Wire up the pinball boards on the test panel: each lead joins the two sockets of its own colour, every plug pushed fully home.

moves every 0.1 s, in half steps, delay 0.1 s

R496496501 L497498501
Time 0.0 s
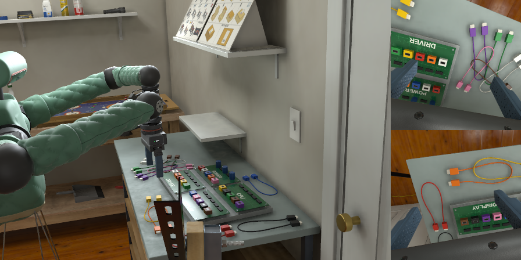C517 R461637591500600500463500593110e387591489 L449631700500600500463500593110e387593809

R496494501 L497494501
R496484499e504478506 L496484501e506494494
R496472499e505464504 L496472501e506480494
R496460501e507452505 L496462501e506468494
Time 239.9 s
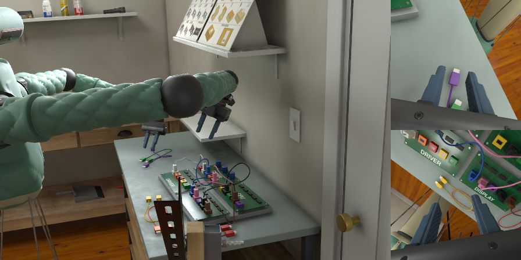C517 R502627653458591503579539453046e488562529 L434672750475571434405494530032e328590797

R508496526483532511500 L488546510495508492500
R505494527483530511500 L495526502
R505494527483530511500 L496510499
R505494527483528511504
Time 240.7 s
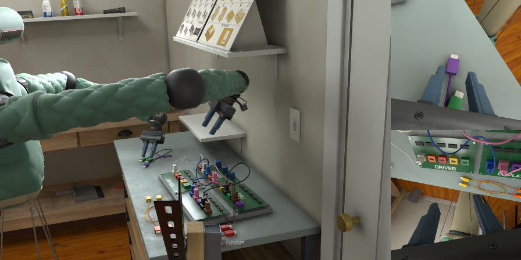C517 R506626666444583502542531415050e489561548 L431682753476570433406500534032e327594796

R501496503497506501500
hold
hold
hold
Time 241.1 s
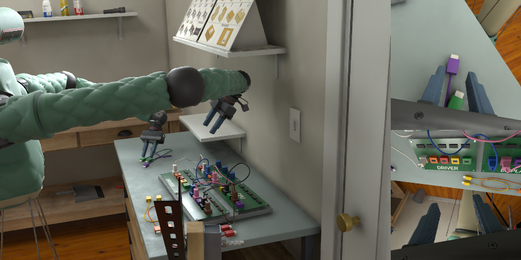C517 R506626667443582503540530413050e489561548 L432682753476570433406500534032e327594796

hold
hold
R498498495 L501496496
hold
hold
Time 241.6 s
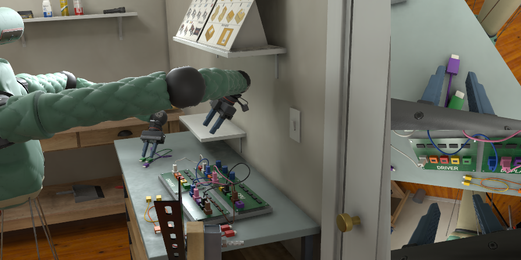C517 R506626667443582503540530413050e489561548 L432682753476570433406500534032e327594796

L499498496
L498506489503502499500
L496514482
L494522475
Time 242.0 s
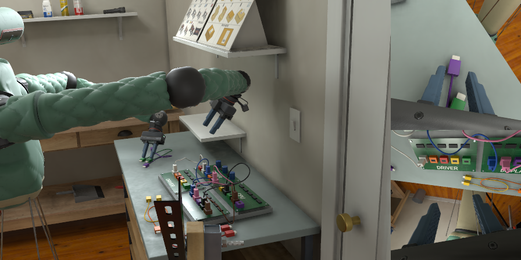C517 R506626667443582503540530413050e489561548 L432683751475571434406500535032e328594796

L493528472502502501500
L492524474
L494516481
L495508490
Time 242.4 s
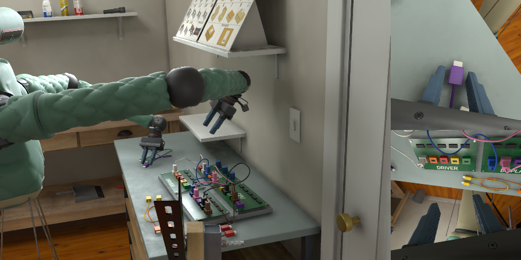C517 R506626667443582503540530413050e489561548 L431689746475571435407500536032e329596796

L498504495
hold
hold
L498496499501500498468
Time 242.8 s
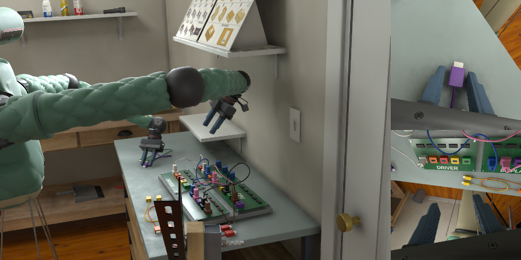C517 R506626667443582503540530413050e489561548 L430690746475571435407500536032e330597796

hold
hold
hold
L499496497
L498486499
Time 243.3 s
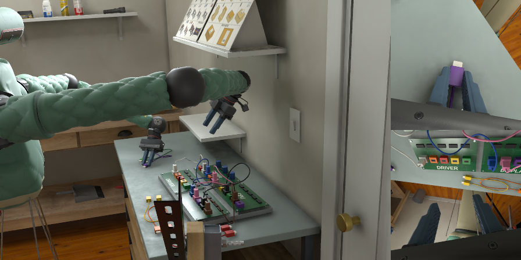C517 R506626667443582503540530413050e489561548 L430690746475572435407500536019e329597796

L499474502
L500452513504500495500e504484501
L501428522505502491500e490476503
L500410530505502491500e486472503
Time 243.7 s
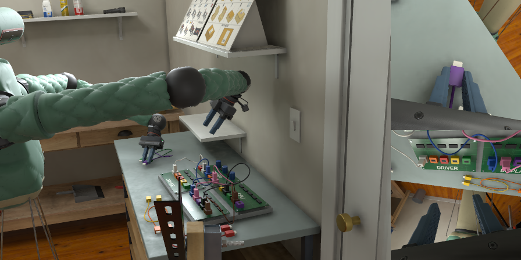C517 R506626667443582503540530413050e489561548 L431685747476573435407501536019e327594796

L499402532505504491500
L501396532506504489500
L503394533506504489500
L502396537506504489500
